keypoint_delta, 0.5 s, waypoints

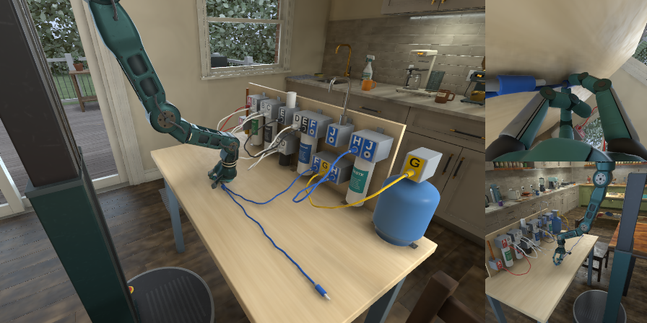R -113 569 916, -40 72 57, -41 -70 59, 22, tips 0 29 107, 12 7 152, -13 7 152. Base. Camera 579, 0 46 89, 100 0 0

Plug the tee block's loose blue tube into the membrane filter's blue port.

R503471496495490508507511491t500500500i478486485m520489487 B500500500
